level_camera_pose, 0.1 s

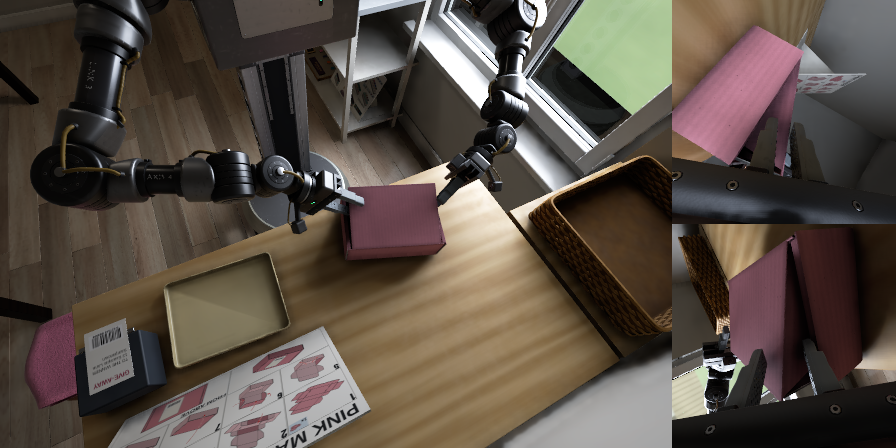R 63 618 350, 82 57 3, -57 82 -3, 40. L 278 618 372, -68 22 -70, 3 -94 -33, 15. Base. Camera 720, 4 90 44, 100 -4 0
R516654337582557503443582497040 L569655343432522430503406467015 B500500500

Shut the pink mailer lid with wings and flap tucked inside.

R515655337582558503442582498041 L575654345
